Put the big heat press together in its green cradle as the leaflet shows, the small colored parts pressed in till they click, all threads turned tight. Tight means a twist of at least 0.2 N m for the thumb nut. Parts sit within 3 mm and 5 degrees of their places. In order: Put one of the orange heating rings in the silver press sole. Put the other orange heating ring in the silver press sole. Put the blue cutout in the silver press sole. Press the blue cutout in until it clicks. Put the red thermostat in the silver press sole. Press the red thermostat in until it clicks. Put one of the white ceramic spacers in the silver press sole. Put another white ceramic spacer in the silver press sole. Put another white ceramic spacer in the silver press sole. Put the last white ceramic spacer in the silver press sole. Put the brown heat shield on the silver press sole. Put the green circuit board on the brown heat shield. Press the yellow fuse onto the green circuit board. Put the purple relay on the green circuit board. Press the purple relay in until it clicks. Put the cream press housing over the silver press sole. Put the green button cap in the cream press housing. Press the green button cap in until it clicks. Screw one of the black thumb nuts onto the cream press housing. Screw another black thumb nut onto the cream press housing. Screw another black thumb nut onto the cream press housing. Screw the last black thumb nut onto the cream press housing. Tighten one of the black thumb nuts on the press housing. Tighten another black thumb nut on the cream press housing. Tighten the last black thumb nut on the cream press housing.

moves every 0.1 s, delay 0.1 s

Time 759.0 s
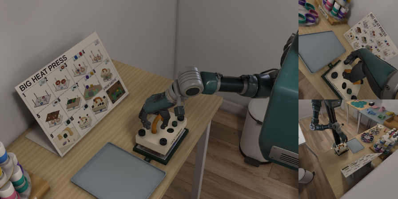C542 R504720461502600503401502516033t515523624i524570625m506571625r490540566l479539560e606686473

R511511493498484501500
R510513495498487501500
R507514496499493501500
R504513497
R502508497
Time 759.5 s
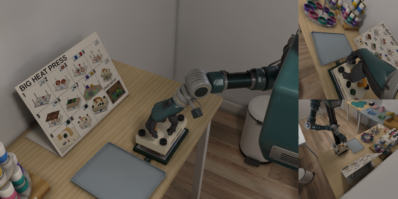C542 R509727458500600500400500491033t515523624i524570625m506571625r490540566l479539560e613681478

R501503498500500500500
hold
hold
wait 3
R500505499500499500500
R501511500
